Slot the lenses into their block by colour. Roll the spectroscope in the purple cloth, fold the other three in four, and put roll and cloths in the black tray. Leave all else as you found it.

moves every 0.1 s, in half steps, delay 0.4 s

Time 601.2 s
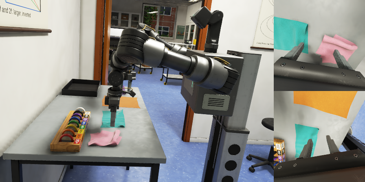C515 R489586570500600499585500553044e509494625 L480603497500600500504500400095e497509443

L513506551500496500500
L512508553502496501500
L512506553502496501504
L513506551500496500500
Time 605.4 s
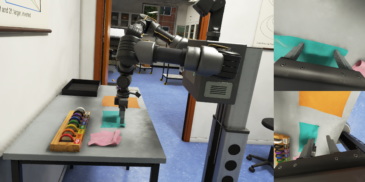C515 R489570570500600499585500553044e509480625 L488614533500600500512500401095e494515480

R502474501e500476500 L500498500e501490503
R502480501e500480500 Le499492502
R501488498
R501492498
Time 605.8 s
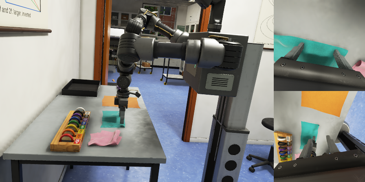C515 R489562570500600499585501553044e509471625 L488614533500600500512500401095e494513481

R500496500
hold
hold
hold
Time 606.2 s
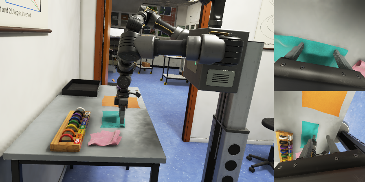C515 R489558570500600499585501553044e509467625 L488614533500600499512500401095e494512482

L502502501
L502508501
L500508500
L500506500
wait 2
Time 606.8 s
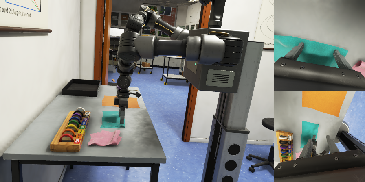C515 R489558570500600499585501553044e509467625 L488614533500600500512500401095e494512482

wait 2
L505502498
L512502498
L520504498
L529504499500502500500
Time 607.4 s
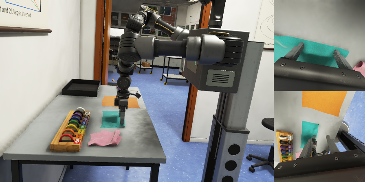C515 R489558570500600499585501553044e509467625 L488615533500600500512500401094e494513482

L532502496
L532504496
L530504495
L531504494
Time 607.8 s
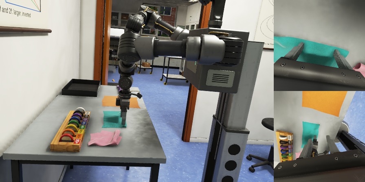C515 R489558570500600499585500553044e509467625 L491615533499600500512500401095e494513481

L530504491
L530504491
L530502491
L530502491
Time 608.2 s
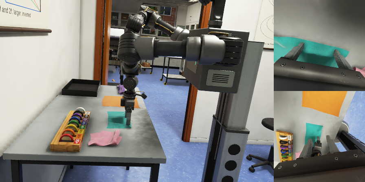C515 R489558570500600499585501553044e509467625 L497615532499600500511500401095e494513481

L527504492501502498500
L528504490
L529502488
L529502488
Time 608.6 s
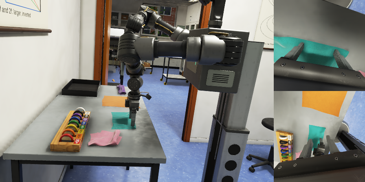C515 R489558570500600499585501553044e509467625 L503615530499600500511500401095e494514480

L530504487
L530502485500502500500
L529502484
L525504482
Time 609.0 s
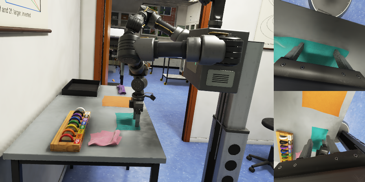C515 R489558570500600499585501553044e509467625 L509615528500600500510500401095e494514478

L523504482
L522502479
L518502477
L514504478
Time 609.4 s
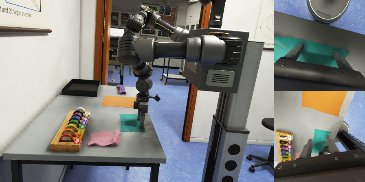C515 R489558570500600499585501553044e509467625 L515615525500600500509500400094e494515477

L514504478500502500500
L513504475
L512502472
L511504470
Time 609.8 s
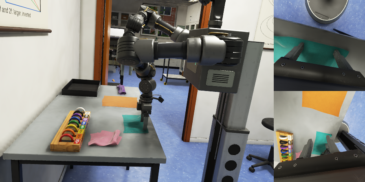C515 R489558570500600499585501553044e509467625 L519615521500600500510500400094e493516475

L509504469
L507504468
L505502472
L503504477
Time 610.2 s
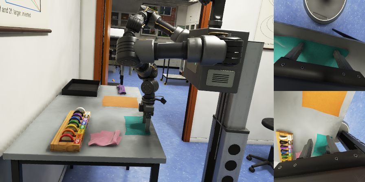C515 R489558570500600499585501553044e509467625 L521615516499600500509500400094e493516472

L501504487
L501504494500502500500
hold
hold
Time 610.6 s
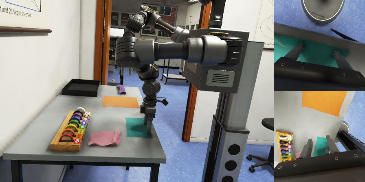C515 R489558570500600499585501553044e509467625 L523615510500600500509500400094e492516467

hold
L499502491
L500502485
L501504477
L502504470
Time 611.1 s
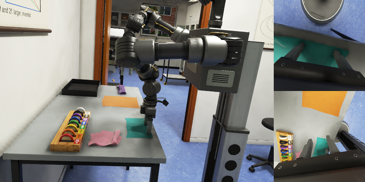C515 R489558570500600499585501553044e509467625 L523615509500600500508500400094e492517466

L501502466
L502502464
L502504464
L502504464
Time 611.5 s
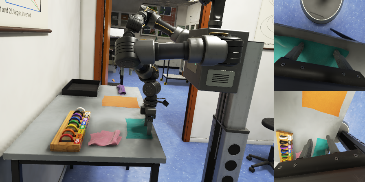C515 R489558570500600499585501553044e509467625 L523615507500600500508500400094e492517463

L502504464500498500500
L502502464
L502504464
L501504466
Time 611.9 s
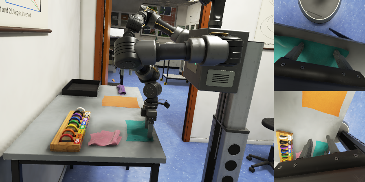C515 R489558570500600499585501553044e509467625 L524615499500600500508500400094e492517456

L502504464
L502502464
L501502466
L501504466
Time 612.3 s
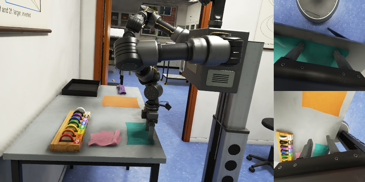C515 R489558570500600499585501553044e509467625 L524615492500600500509500400094e493517448

L502504464
L502502464
L502502464
L501504466
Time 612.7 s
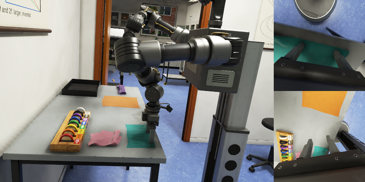C515 R489558570500600499585501553044e509467625 L524615485500600500509500400094e495517440

L502504464
L502502464
L502502464
L501504466
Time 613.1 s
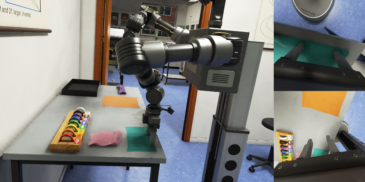C515 R489558570500600499585501553044e509467625 L525615478500600500509500400094e497517432

L501504466
L502502464
L502502464500498500500
L501504466
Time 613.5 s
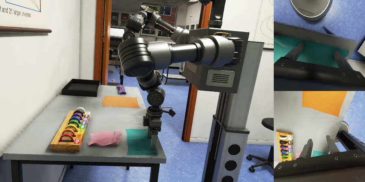C515 R489558570500600499585501553044e509467625 L525615471500600500509500400094e501517423

L502504470
L501502477
L499502487
hold
